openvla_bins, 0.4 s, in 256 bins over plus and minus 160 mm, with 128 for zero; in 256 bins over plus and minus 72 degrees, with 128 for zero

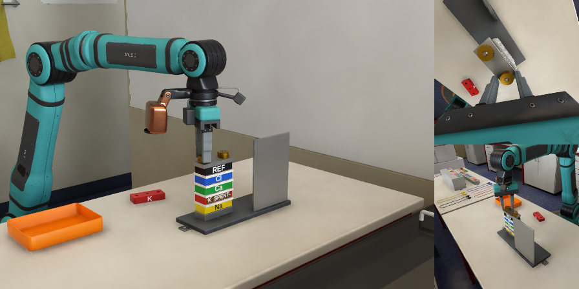R -32 24 1304, 0 97 25, 31 24 -92, 36. Camera 521, 0 -97 -25

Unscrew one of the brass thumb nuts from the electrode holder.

128 128 128 128 151 134 4
